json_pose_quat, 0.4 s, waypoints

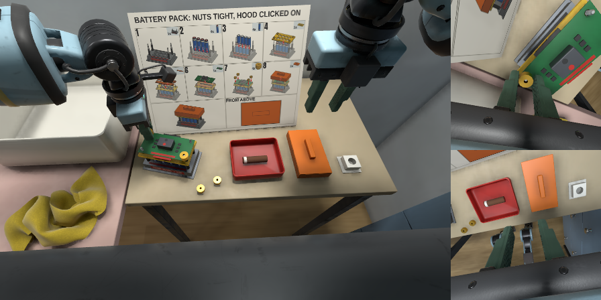R 447 -193 1021, 1 1 -100, 0 -100 -1, 35. L 505 169 892, 1 0 -100, -98 -21 -1, 21. Base. Head -3 58. Camera 183 -4 1297, 53 -3 -84, -5 -100 0
{"right": {"position": [0.447, -0.193, 1.021], "rotation": [0.003, -1.000, -0.002, -0.003], "gripper": 0.035}, "left": {"position": [0.505, 0.169, 0.892], "rotation": [0.002, -0.779, 0.627, -0.003], "gripper": 0.021}, "base": [0.000, 0.000, 0.000], "head": [-0.051, 1.006]}

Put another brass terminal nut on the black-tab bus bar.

{"left": {"position": [0.505, 0.169, 0.895], "rotation": [0.002, -0.780, 0.626, -0.003], "gripper": 0.032}, "head": [-0.050, 1.004]}
